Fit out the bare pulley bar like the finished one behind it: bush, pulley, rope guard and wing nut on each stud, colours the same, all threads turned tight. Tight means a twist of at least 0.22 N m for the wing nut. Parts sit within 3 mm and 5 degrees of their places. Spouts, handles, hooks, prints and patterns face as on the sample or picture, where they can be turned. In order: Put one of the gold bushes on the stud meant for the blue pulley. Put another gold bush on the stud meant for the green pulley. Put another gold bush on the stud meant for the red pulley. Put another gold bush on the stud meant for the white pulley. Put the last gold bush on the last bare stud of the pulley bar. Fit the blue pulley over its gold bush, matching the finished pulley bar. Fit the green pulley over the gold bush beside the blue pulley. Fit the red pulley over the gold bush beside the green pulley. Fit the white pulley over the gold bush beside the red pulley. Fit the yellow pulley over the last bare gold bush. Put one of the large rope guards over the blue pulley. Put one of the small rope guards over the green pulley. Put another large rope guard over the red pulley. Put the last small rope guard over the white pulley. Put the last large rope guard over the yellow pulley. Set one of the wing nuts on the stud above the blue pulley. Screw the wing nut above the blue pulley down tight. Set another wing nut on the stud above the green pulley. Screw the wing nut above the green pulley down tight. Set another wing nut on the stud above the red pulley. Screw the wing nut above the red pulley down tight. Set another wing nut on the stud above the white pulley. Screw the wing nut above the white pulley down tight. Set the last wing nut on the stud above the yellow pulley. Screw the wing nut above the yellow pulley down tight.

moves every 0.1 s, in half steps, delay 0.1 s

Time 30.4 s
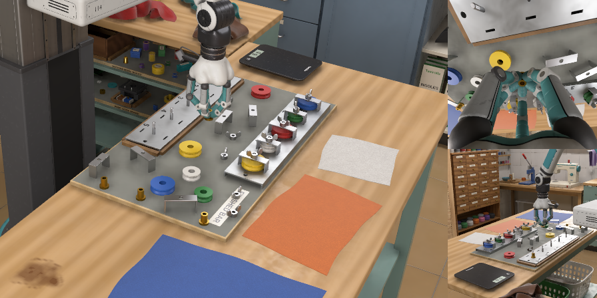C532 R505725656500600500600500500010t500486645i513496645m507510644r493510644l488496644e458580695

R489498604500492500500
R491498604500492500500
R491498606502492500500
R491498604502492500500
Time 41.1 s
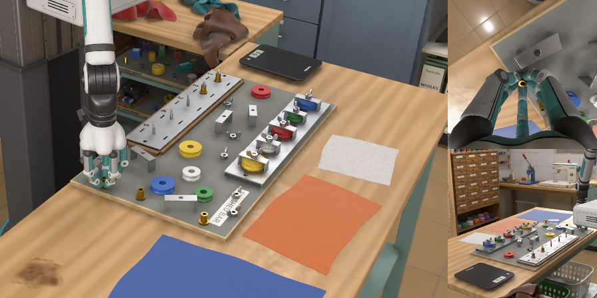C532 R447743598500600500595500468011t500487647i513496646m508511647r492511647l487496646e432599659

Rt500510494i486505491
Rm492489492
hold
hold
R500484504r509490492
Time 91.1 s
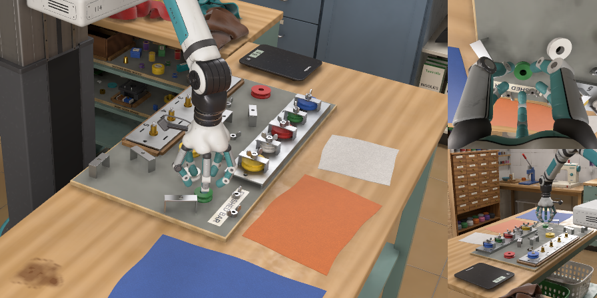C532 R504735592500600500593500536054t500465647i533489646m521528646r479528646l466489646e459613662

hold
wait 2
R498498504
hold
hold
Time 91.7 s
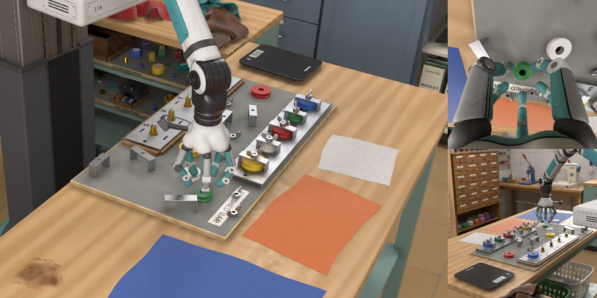C532 R504735593500600500593500536054t500465647i533489646m521528646r479528646l466489646e459613663

hold
R498508502t500502500i498500500m499499500r501499500l502500500
R498520502t500503499m498498499r502498499l502501499
R498532500t500506498i493502498m495494498r505494498l507502498
R498536500t500501500i499501500m499499500r501499500l501501500
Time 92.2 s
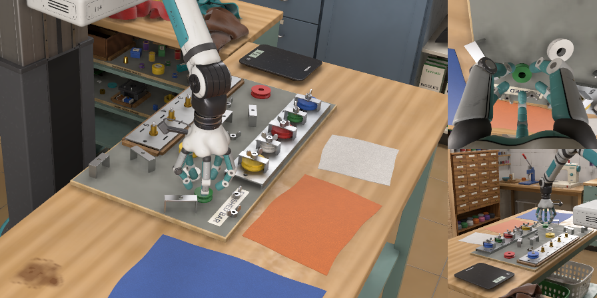C532 R504739593500600500593500536049t500468646i531490646m519526645r481526646l469490645e459615662

R498530500t500502499i497501499m499498499r502498499l503501499
R498520502t500498501i502500501m502502501r498502501l498499501
R498508502m501502501l499499501
R498502502
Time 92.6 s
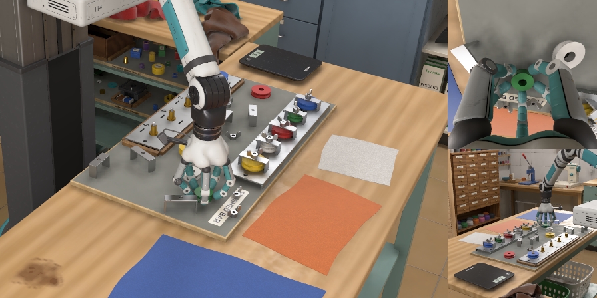C532 R503744593500600500593500536048t500468646i530490646m519526646r481526646l470490646e460619661

Rl499500501
Rt500503501i498500501m499498501r501498501l502501501
Rt500504500i496501500m497495500r503495500l505502500
Rt500505500i496501500m498496500r506493500
Rt500506500i495502500m497496500r503496500l505502500
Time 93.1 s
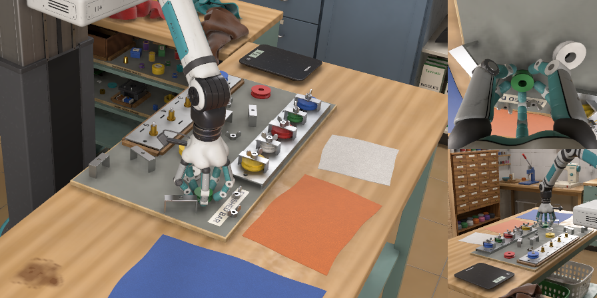C532 R503744593500600500593500536042t500471647i528491646m517523646r483523646l472491647e460619661

Rt500505500i496501500m497496500r503497500l505502500
Rt500499500i495501500r500501500
Rt500503498i496501498m497496498r503495498l504501498
Rt500508496i491503495m494492495r507490495l509503495
Rt500513494i486505492m491488492r510486492l514504492
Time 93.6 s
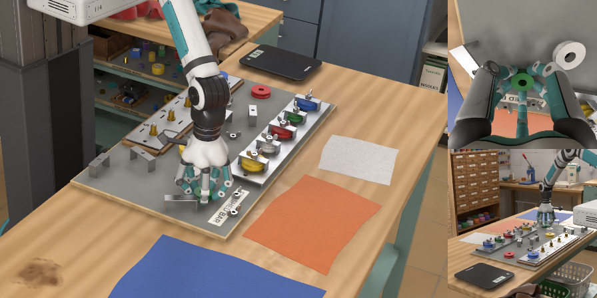C532 R503744593500600500593500536038t500472647i526492647m516522647r484522647l475492647e460619661

Rt500512495r510487492l514505493
hold
Rl512505494
hold
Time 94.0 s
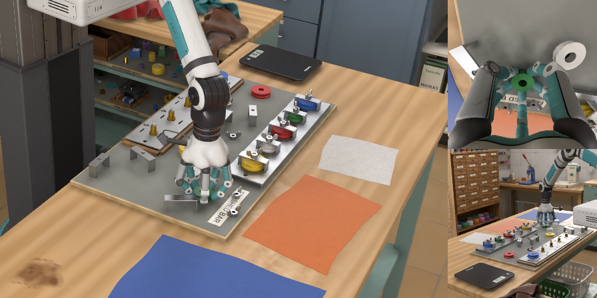C532 R503744593500600500593500536036t500474646i525492646m515521646r485521646l476492646e460619661

hold
R498482502
R498464504500502500500
R500440516
R498426534500504500500
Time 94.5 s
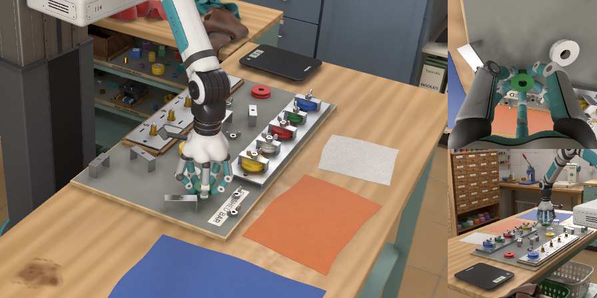C532 R503738594500600500593500536036t500474646i525492646m515521646r485521646l476492646e459613663

R497432563500504500500
R497452589500504500500
R499474603500506500500
R497490607i486503494m492488493r511488493
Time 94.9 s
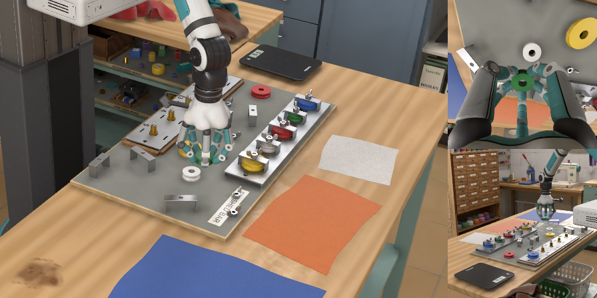C532 R503727610500600499595500532036t500474646i525492646m515521646r485521646l476492646e458597673

R496498609502504502500
R496498609502506500500
R496498609502506500500
R496498609502506500500
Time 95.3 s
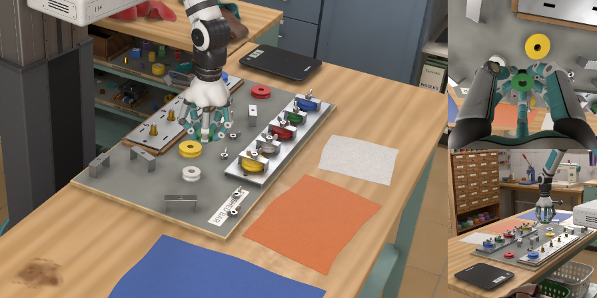C532 R503727634500600500596500528036t500474646i525492646m516521646r485521646l476493646e458587683

R495498607
R495498607500504500500
R495500607500506500500
R496500609502506500500
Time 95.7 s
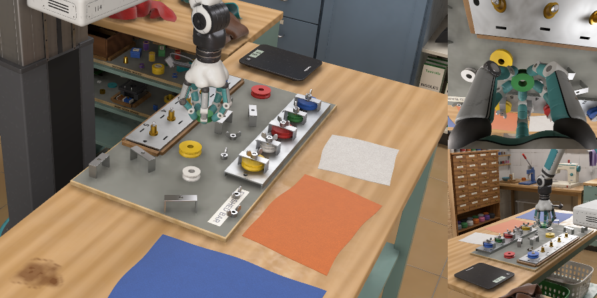C532 R502727657500600499597500525036t500474646i525492646m516521646r485521646l476493646e458580694

R495498607502504500500
R495498607502504500500
R495498607502506500500
R495498607m490489493l512504494
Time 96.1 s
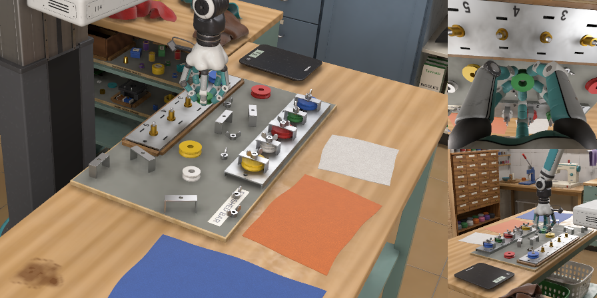C532 R502727680500600500598500521036t500474646i525492646m516521646r485521646l476493646e459575705

R495498607500504500500
R493500605500506500500
R495504601502506500500
R495510589
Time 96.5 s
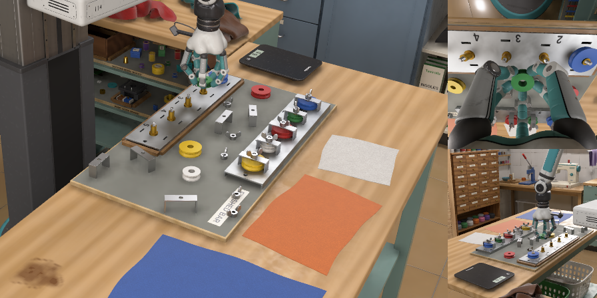C532 R501728703500600499598500517036t500474646i525492646m516521646r485521646l476492646e460573717

R496516561502502500500
R497520530
R497514510
hold
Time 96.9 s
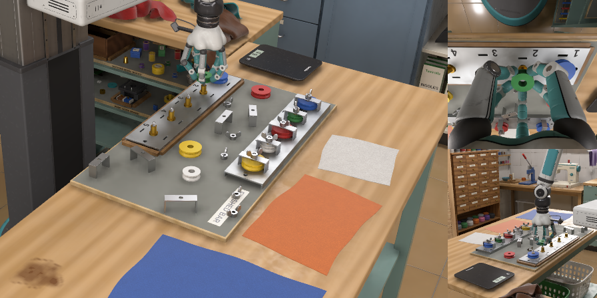C532 R501731712500600500599501516036t500474646i525492646m516521646r485521646l476492646e463574720

hold
hold
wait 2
R498500498
R498500496
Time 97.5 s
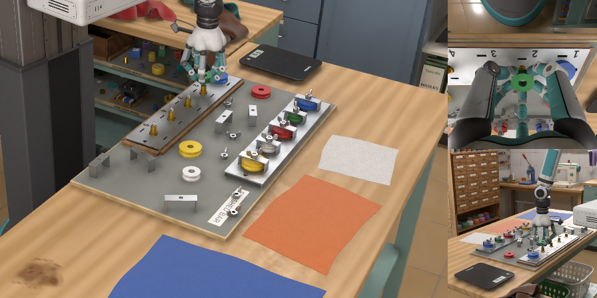C532 R501732712500600500599500516036t500474646i525492646m516521646r485521646l476492646e463574720

hold
Ri486505493r509487492
hold
hold
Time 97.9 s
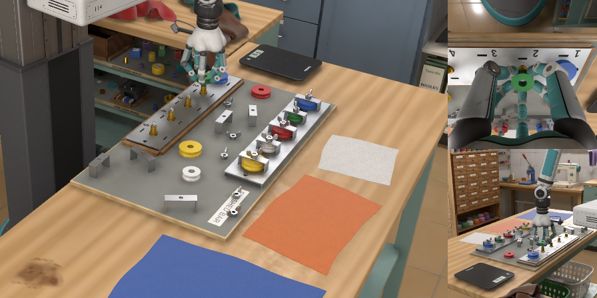C532 R501732711500600500599500516036t500474646i525492646m515521646r485520646l476492646e463575720

R498500500
R498502500
R498506500
R498508500
